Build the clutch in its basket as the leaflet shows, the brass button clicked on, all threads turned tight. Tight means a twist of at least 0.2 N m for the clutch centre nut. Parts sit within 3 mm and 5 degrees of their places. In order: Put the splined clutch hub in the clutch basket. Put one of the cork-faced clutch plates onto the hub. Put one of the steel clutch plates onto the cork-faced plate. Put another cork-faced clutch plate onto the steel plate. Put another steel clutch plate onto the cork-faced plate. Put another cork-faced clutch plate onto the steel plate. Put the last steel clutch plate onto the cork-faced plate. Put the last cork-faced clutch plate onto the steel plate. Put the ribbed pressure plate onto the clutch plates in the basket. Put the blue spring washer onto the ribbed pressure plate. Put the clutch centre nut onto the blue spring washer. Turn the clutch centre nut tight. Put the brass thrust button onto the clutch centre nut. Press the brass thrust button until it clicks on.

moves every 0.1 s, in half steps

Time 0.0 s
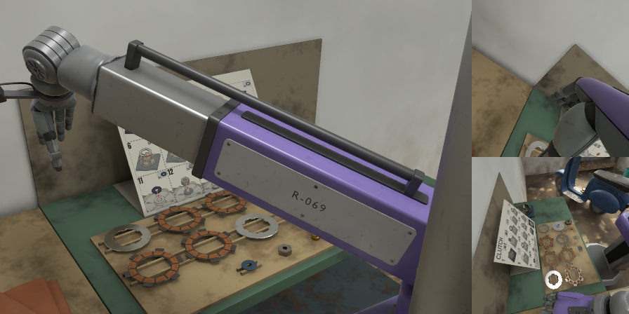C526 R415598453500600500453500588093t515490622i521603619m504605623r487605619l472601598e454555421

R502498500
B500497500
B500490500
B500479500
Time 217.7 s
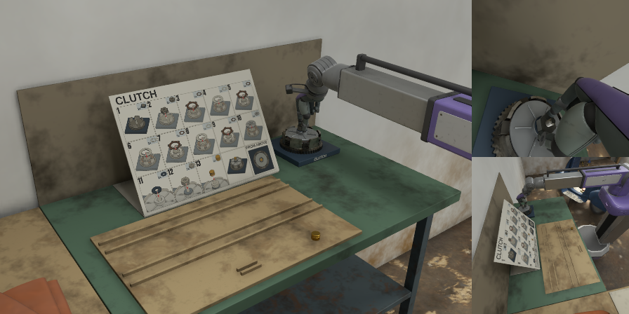C526 R550644597499600500489500599004t513529622i515564623m507532570r492529564l483531556e571594549

hold
R506498499500522500500
R506498499500544500500
R504496500500558498500
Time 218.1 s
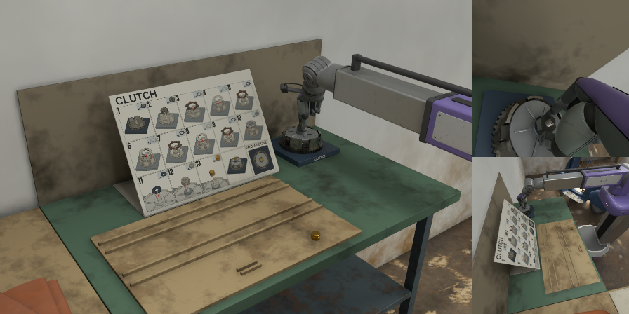C526 R550644597499600500506500600004t513529622i515564623m507532570r492529564l483531556e568594548

R506496499498558498500
R506498497498560500500
R506498497500560500500
R506496497500560500500
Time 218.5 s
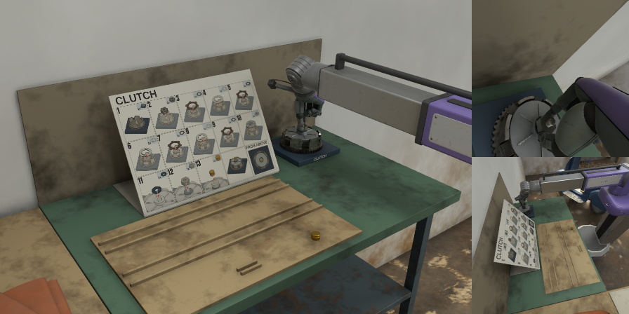C526 R550644597499600500543500590004t512529622i516564623m507532570r492529564l483531556e559594550

R506496497500556498500
R506496497498538498500t510534484
hold
R506496497498506500500
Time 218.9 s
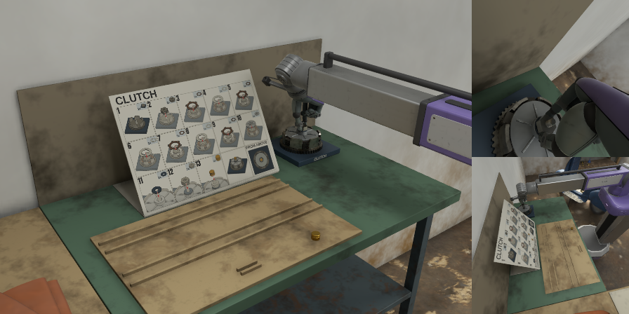C526 R550644597500600500561500579004t512529622i516564623m507532570r492529564l483531556e552593553

hold
hold
R506498495498520500500
R506498495498536500500t512534484i506467487
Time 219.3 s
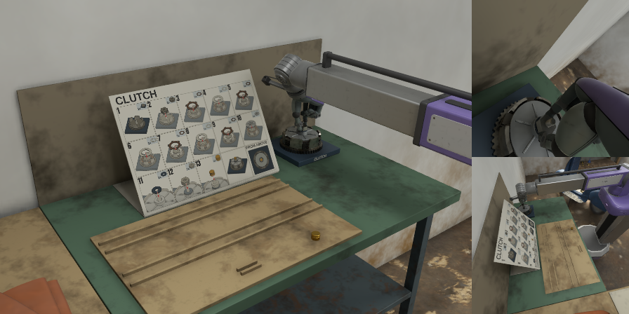C526 R550644597500600500567500574004t512529622i516564623m507532570r492529564l483531556e551594553

R506496497498532500500
hold
hold
hold
